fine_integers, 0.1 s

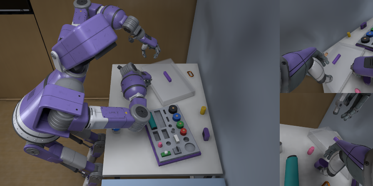R 376 252 52, 0 -1 -100, 78 63 0, 37, tips 15 20 124, 24 73 125, 6 73 125, -10 40 66. L 420 359 190, 0 0 -100, -100 0 0, 39, tips 15 -19 125, 24 -74 125, 6 -74 126, -10 -41 66. Base. Camera 350 -761 1141, 1 66 -75, 100 -1 0
37577,25191,5237,13540,28318,-69,3742,1485,2043,12437,2371,7292,12546,633,7280,12541,-978,4023,6571,41975,35856,19015,-22154,22254,27,3947,1485,-1944,12452,2423,-7355,12534,630,-7427,12565,-982,-4061,6565,0,0,0

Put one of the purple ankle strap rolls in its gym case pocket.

37579,25193,4437,13540,28314,-47,2789,1483,2513,12437,2371,6830,12545,634,6826,12540,-979,4016,6570,41977,35853,19019,-22153,22254,27,4004,1470,-1951,12454,2421,-7361,12531,628,-7433,12561,-987,-4093,6555,-5,7,0
